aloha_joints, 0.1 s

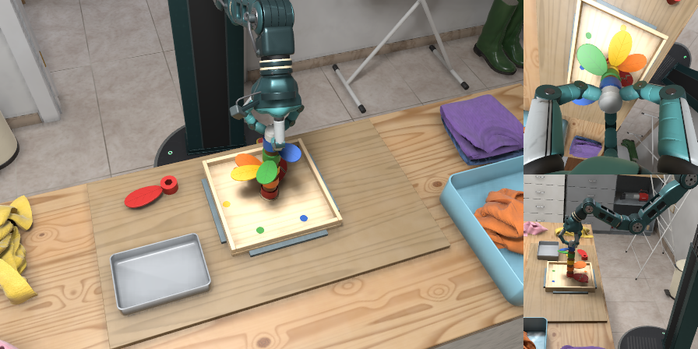R joints -9 34 83 -7 -76 -170, 615 69 230, 1 0 -100, -100 3 -1, 28, tips 0 -23 136, 19 11 136, -19 11 136. Torso joints 827. Camera 1278 -95 966, -61 13 -78, 18 98 3
[-0.154, 0.585, 1.442, -0.126, -1.333, -2.970, 0.19, 0.000, -0.023, 0.136, 0.019, 0.011, 0.136, -0.019, 0.011, 0.136, 0.827]

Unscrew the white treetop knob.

[-0.176, 0.605, 1.411, -0.239, -1.359, -2.806, 0.20, 0.000, -0.024, 0.136, 0.020, 0.011, 0.136, -0.019, 0.011, 0.136, 0.827]
